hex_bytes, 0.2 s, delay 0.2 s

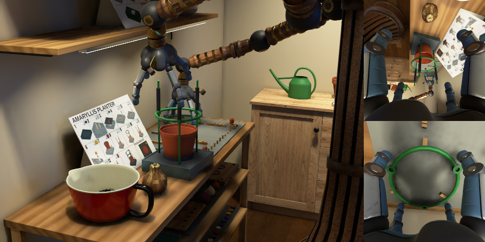R 9 733 2508, 1 100 0, -87 0 -50, 195, tips 0 -109 179, 110 0 179, 0 110 179, -110 0 179. L -65 378 1649, 8 92 39, -82 28 -50, 195, tips 0 110 179, 110 0 179, 0 -110 179, -110 0 179. Base. Camera 775, 0 29 96, 100 0 0

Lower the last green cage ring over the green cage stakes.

8027FA810800800800000800800800800800800800800800800800800800800800800800800000800800800800800800800800800800800800800800800
